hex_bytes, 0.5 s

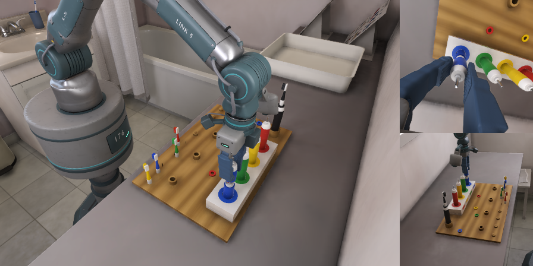R 86 458 404, 2 100 2, 56 -3 83, 27. Camera 616, 0 65 76, 100 0 0

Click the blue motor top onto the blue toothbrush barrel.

8047F2895800800800FF6
